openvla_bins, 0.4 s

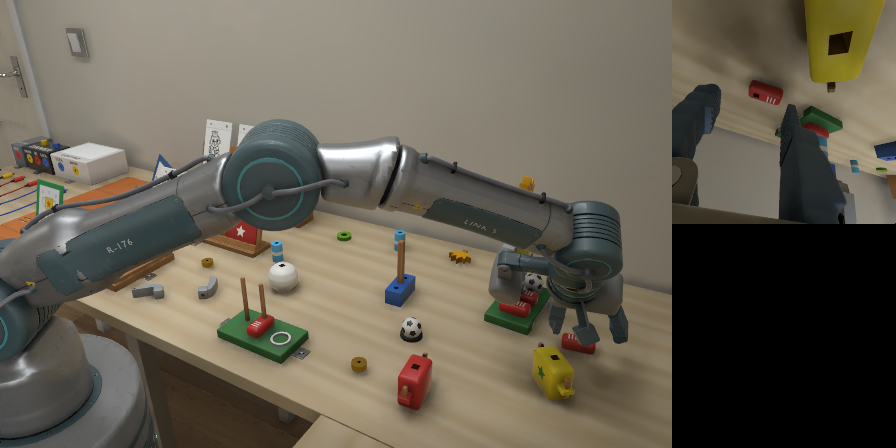R 353 155 843, 22 54 81, -93 -13 34, 72. Camera 1329, -3 -90 -43

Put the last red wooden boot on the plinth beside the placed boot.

133 137 141 128 136 132 185
